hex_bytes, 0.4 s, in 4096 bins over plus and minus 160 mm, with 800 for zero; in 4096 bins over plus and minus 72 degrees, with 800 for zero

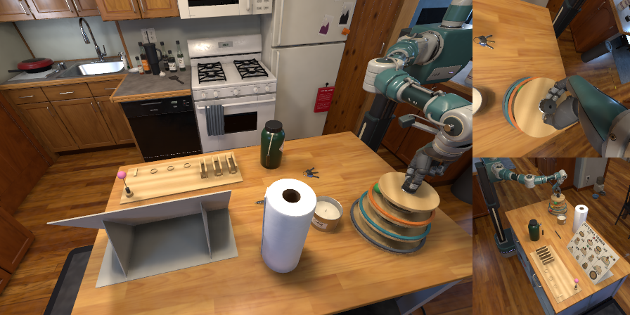R 485 463 426, -17 95 -27, 54 32 78, 30, tips 14 22 124, 24 67 125, 6 68 125, -10 41 62, -21 40 56. Base. Camera 667, -2 64 77, 100 4 0

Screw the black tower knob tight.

7E17F87FC8079C4D19D7F8088297F07FE7F27F47F57E77F98018067DC7F68057E1800800800
